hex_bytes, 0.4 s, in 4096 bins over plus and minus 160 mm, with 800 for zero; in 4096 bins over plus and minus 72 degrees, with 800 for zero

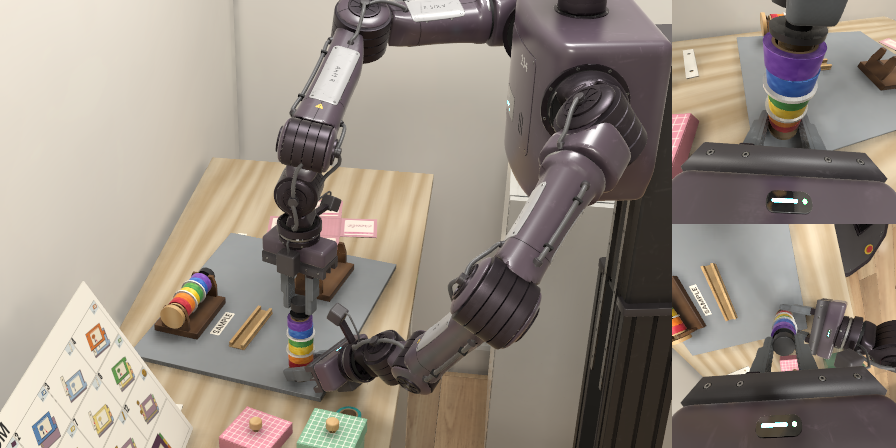R -50 1016 1487, 0 100 0, 88 0 -48, 30. L -49 1145 1486, -67 50 54, 63 0 78, 42. Base. Camera 1171, 0 50 86, 100 -1 0

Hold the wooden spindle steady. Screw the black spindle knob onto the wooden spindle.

8017F8804801807D2FCCD800800800800800800B43800800800
